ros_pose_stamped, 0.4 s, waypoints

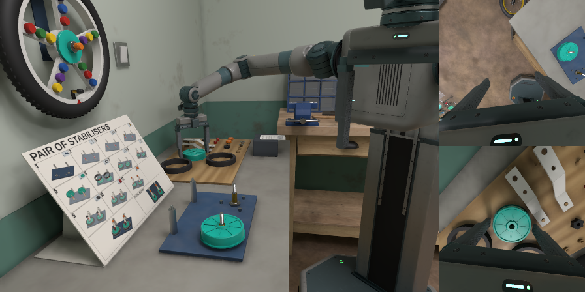R 449 -621 33, 0 0 -100, -100 4 0, 118. L 563 299 304, 0 0 -100, 26 -97 0, 128. Base. Camera 978 519 442, -48 -83 -29, -86 51 -4
right_pose: {position: {x: 0.4486, y: -0.6208, z: 0.0332}, orientation: {x: 0.694, y: -0.720, z: 0.000, w: 0.000}}
right_gripper: {position: 0.1181}
left_pose: {position: {x: 0.5626, y: 0.2988, z: 0.3043}, orientation: {x: -0.992, y: -0.130, z: -0.001, w: 0.002}}
left_gripper: {position: 0.1280}
base: {forward: 0.0000, left: 0.0000, turn_left: 0.000}

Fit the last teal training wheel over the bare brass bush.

right_pose: {position: {x: 0.4487, y: -0.6207, z: 0.0281}, orientation: {x: 0.694, y: -0.720, z: 0.000, w: 0.000}}
left_pose: {position: {x: 0.5626, y: 0.2987, z: 0.3043}, orientation: {x: -0.992, y: -0.130, z: -0.001, w: 0.002}}
